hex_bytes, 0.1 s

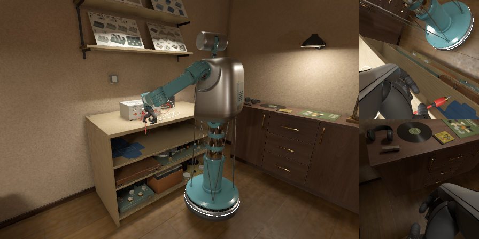R 520 249 1959, -40 79 46, 86 50 -10, 13, tips 17 27 107, 18 67 108, 6 44 75. L -240 429 1297, -50 86 12, -77 -38 -51, 13, tips 17 -27 106, 18 -67 108, 6 -43 74. Base. Camera 1276, 0 29 96, 100 -1 0

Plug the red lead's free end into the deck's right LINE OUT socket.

800800800800800800DD180080080080080080080080080081F7FA8587F17DB7F6DDF800800800800800800800800800800800800
